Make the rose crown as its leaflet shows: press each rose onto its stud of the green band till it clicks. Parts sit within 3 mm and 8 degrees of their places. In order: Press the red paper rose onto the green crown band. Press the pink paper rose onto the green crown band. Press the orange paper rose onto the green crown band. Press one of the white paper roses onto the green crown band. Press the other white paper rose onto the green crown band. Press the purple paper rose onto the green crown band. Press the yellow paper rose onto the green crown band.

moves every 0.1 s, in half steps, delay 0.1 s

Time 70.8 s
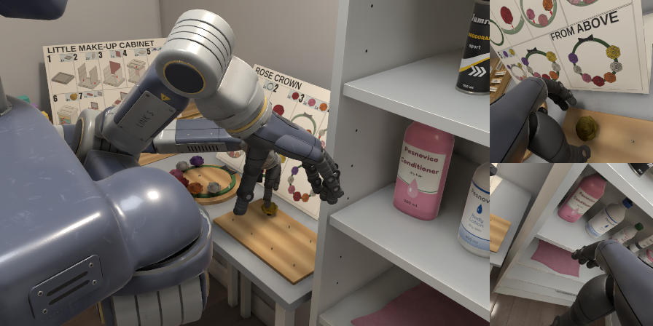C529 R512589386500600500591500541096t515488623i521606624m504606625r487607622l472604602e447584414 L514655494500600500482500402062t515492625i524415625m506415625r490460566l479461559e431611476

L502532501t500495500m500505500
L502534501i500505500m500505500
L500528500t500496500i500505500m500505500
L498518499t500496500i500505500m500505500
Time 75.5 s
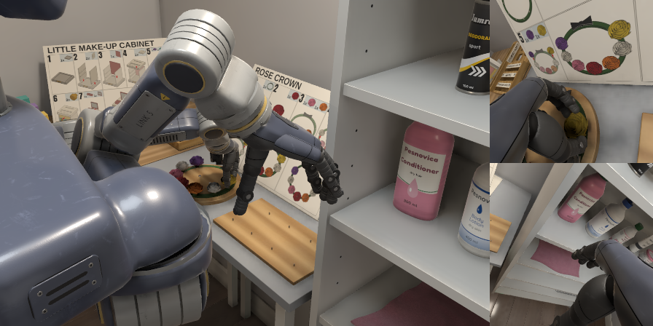C529 R512589386500600500591500541096t515488623i521606624m504606625r487607622l472604602e447584414 L488661522500600500484500401034t515480624i524432625m507430625r489458556l478459551e406616483

L499508496
L499508496t502470491i498515496m500515495e500498502
L500510498
L500510498
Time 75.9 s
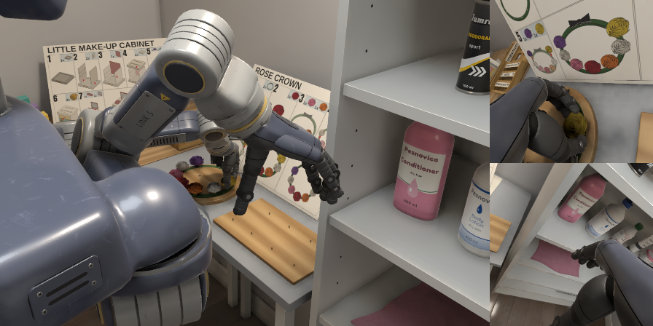C529 R512589386500600500591500541096t515488623i521606624m504606625r487607622l472604602e447584414 L489662522500600500484501401032t515478624i524432625m506430625r490457556l478459551e406616483

hold
hold
L500502498
L500496498
L500494498
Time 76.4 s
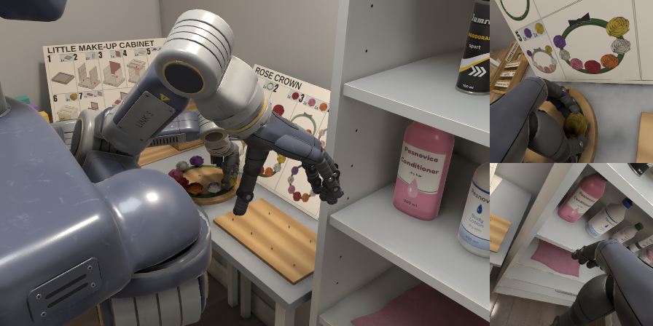C529 R512589386500600500591500541096t515488623i521606624m504606625r487607622l472604602e447584414 L489662522500600500484500401032t515479624i524433625m507431625r490457556l478459551e406616483

L499492496
hold
hold
hold
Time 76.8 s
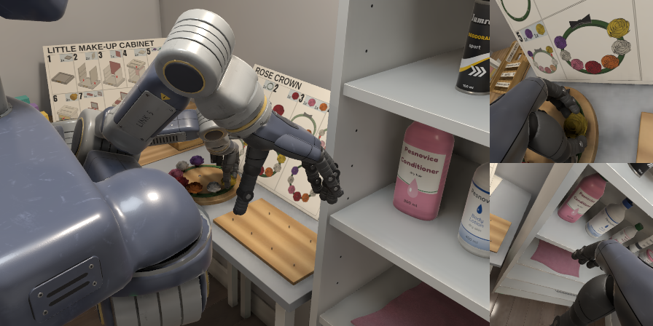C529 R512589386500600500591500541096t515488623i521606624m504606625r487607622l472604602e447584414 L488661522500600500484500401032t515479624i524433625m507431625r490457556l478459551e406616483

hold
L500500498t501484497i499507499m499508498
L500502498t501500500i500501500m500501500
L500502498t500502500i500499500m500499500
Lt500502500i500497500m500497500
Lt500502500i500496500m500496500
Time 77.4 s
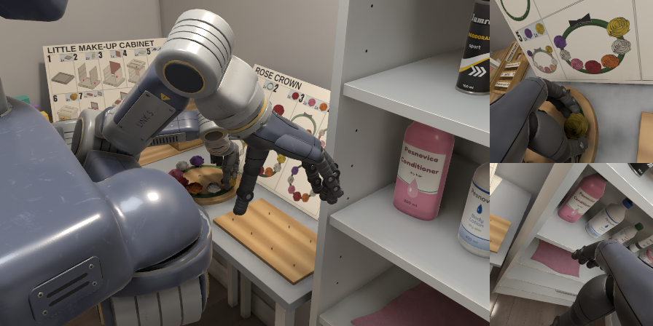C529 R512589386500600500591500541096t515488623i521606624m504606625r487607622l472604602e447584414 L488662522500600500484500401037t515482625i524431625m506429626r490457556l478459551e406616483

Lt500506500i500491500m500492500r500501502l500500501
L500490498t500513500i500484500m500485500r500500504l500501504
L500478498t500513500i500483500m500485500r500501504l500501503
L500458498500502500500r501503504l501502505
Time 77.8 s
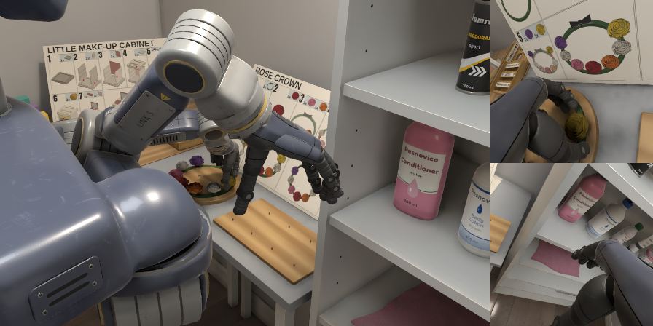C529 R512589386500600500591500541096t515488623i521606624m504606625r487607622l472604602e447584414 L488660522500600500484500401063t515493625i524415626m506415626r490458560l478459554e406615483

L497442497500504500500r500502504l501500503
L486428495500508500500r500501505e485468512
L469420493500514500500l500500502e465464515
L444428490500520500500
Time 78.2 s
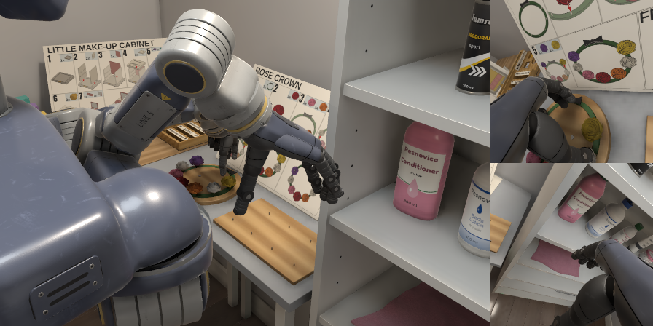C529 R512589386500600500591500541096t515488623i521606624m504606625r487607622l472604602e447584414 L485645522500600500478500403071t515497625i524410626m506410626r490460565l478460558e401609486

L423442489500522500500r500500501
L412456487500522500500
L410466486500522500500l501500501
L418472486498522500500e415500482
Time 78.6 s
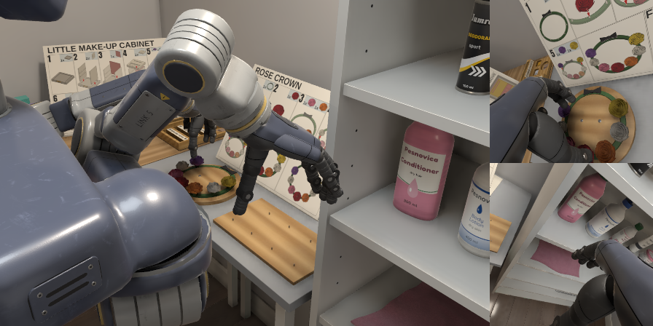C529 R512589386500600500591500541096t515488623i521606624m504606625r487607622l472604602e447584414 L466635519501600501461501408071t515497625i524410626m506410626r490460566l478460559e382609484

L433476488498520500500
L452482491500514500500
L471490493500510502500l500501500
L486494495
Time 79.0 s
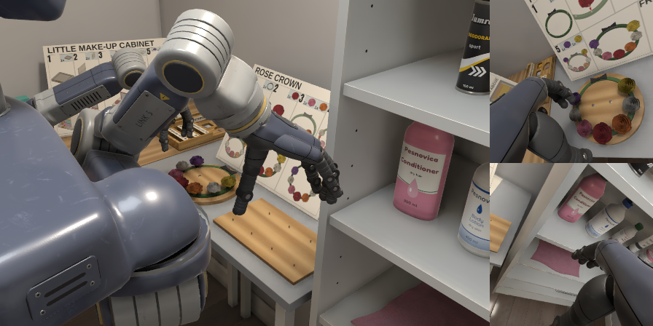C529 R512589386500600500591500541096t515488623i521606624m504606625r487607622l472604602e447583414 L455631517500600501450501413071t515497625i524410626m506410626r490460566l479461560e370609480

hold
hold
hold
hold
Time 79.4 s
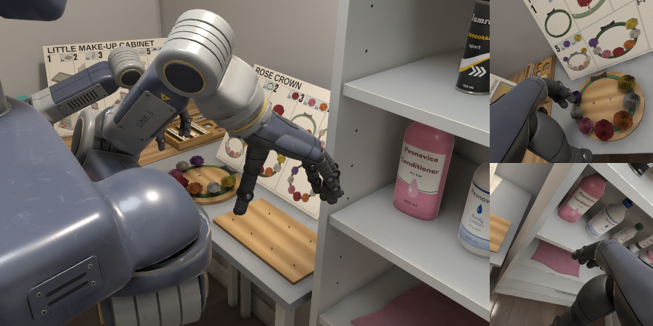C529 R512589386500600500591500541096t515488623i521606624m504606625r487607622l472604602e447584414 L454631517500600500450500413071t515497625i524410626m506410626r490460566l479461559e370609480

hold
hold
hold
hold
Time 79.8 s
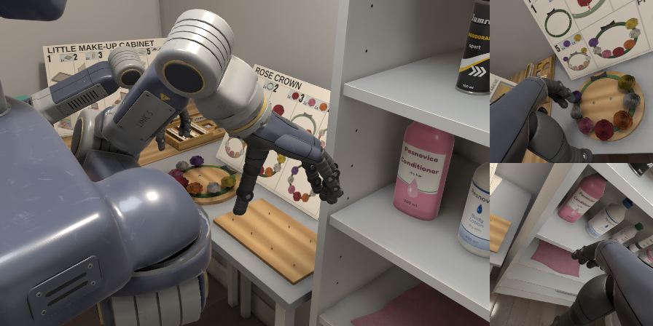C529 R512589386500600500591500541096t515488623i521606624m504606625r487607622l472604602e447584414 L454631517500600500450500413071t515497625i524410626m506410626r490460566l479461559e370609480

done
